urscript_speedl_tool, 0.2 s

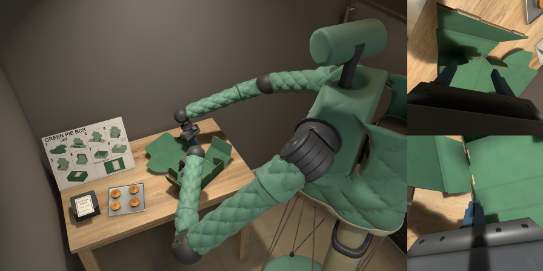R -81 1402 1495, 37 88 -30, -64 1 -77, 2. L -132 1369 1248, -28 93 24, -72 -37 59, 77. Base. Camera 1466, -2 66 75, 100 3 0

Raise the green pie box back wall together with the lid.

speedl(in_tool([0.077, -0.004, 0.001, -0.02, -1.01, 0.00]), a=5) # right
rq_move(255) # right
speedl(in_tool([-0.002, 0.000, -0.001, 0.00, 0.00, 0.00]), a=5) # left
rq_move(75) # left
set_base([0.000, 0.001, 0.00])
